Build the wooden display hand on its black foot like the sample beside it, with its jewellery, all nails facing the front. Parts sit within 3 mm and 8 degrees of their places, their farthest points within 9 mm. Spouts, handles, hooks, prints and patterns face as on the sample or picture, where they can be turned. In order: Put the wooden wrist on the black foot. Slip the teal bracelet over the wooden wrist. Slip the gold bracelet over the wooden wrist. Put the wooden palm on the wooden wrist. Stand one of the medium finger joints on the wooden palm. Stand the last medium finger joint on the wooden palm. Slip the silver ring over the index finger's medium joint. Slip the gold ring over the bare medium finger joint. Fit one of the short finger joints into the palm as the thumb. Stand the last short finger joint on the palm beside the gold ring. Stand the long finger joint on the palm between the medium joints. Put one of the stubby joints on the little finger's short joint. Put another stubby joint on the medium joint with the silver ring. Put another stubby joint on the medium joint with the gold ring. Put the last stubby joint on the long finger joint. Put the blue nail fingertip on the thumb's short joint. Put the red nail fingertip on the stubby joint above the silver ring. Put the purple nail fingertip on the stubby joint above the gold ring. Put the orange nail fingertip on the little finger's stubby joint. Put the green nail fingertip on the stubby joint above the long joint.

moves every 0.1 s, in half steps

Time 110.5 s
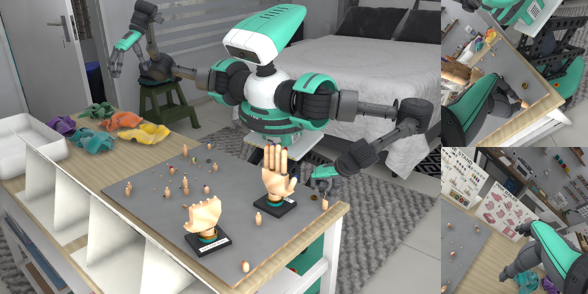C526 R417583575499600501429500430096t515488623i521606624m504606625r487607622l472604602e430599648 L571664490496600505564506423000t515463624i516445626m506456569r490460561l479460555e645619524

L500448500m500500497r500499498l500500498
L499422499t501495499m500500499l500500499e496506490
L492406494r500499500e489504474
L476406481t501493498i501506498l500500501e479492450
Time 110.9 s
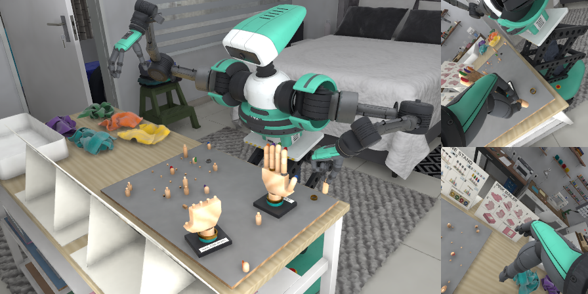C526 R417583576499600501429500430096t515488623i521606624m504606625r487607622l472604602e429600648 L570647490496600504564506423000t515464624i516446625m506456567r490459559l479460554e644619522

L458418466i501507498m500500499e465484428
Re501494501 L441440449t501492498i501508498m500499498r499499499l500499499
L428464441t501492497r500499498
L418478437t501491497i502510497m500499498r500499498l500499498
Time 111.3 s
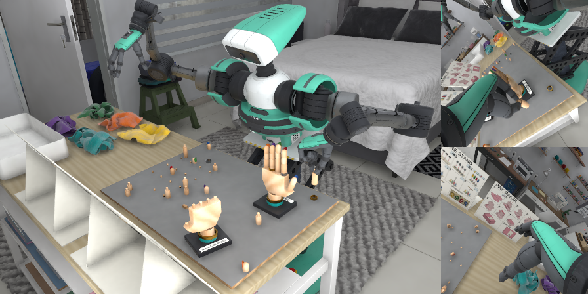C526 R417583575499600501429500430096t515488623i521606624m504606625r487607622l472604602e430599648 L559635481496600505564506423000t515463624i516446626m506456566r490458559l478459553e635615506

L414490439m500500498r500499498
L410492440m500500498l500500498
L407492446r500499498
L404492454
